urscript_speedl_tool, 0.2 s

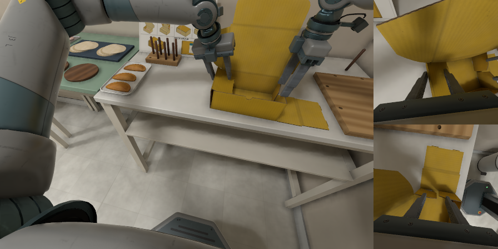R 347 319 440, 0 100 2, -26 2 -97, 62. L 139 332 530, 38 89 24, 89 -28 -35, 53. Base. Camera 409, 0 77 64, 100 0 0

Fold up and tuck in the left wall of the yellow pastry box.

speedl(in_tool([0.002, 0.001, 0.000, 0.00, 0.00, 0.00]), a=5) # right
rq_move(131) # right
speedl(in_tool([0.006, -0.026, 0.046, 0.51, 0.83, 0.20]), a=5) # left
rq_move(169) # left
set_base([0.000, 0.000, 0.00])
